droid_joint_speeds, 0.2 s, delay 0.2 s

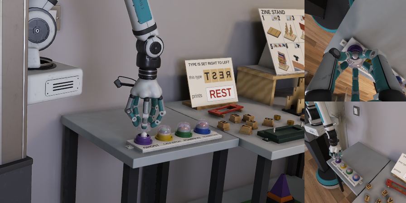R joints 22 25 132 0 23 8, 410 -144 928, 0 0 -100, 87 -50 0, 39, tips 0 -26 146, 25 -7 146, 16 22 146, -17 24 145, -26 -9 146. Torso joints 766. Base. Camera -825 -1129 1427, 76 59 -26, 63 -77 8

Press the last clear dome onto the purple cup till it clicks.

[0.00, 0.13, -0.02, 0.00, -0.11, 0.00, 0.85, 0.000, 0.000, 0.000, 0.000, 0.000, 0.000, 0.000, 0.000, 0.000, 0.000, 0.000, 0.000, 0.000, 0.000, 0.000, 0.000, 0.000, 0.000, 0.00]
